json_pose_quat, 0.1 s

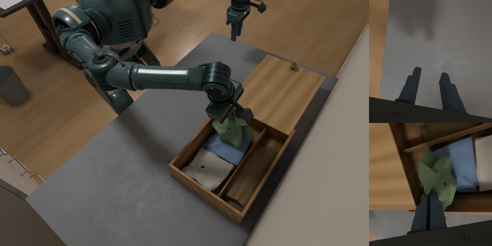R 639 -138 152, 6 34 -94, 0 -94 -35, 3. L 420 266 114, -1 0 -100, 6 -100 0, 32. Base. Camera 841 -560 739, -40 43 -80, 79 62 -6
{"right": {"position": [0.639, -0.138, 0.152], "rotation": [0.175, -0.984, 0.008, -0.030], "gripper": 0.003}, "left": {"position": [0.420, 0.266, 0.114], "rotation": [0.000, 1.000, 0.029, -0.004], "gripper": 0.032}, "base": [0.000, 0.000, 0.000]}

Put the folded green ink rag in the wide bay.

{"right": {"position": [0.639, -0.147, 0.144], "gripper": 0.004}}
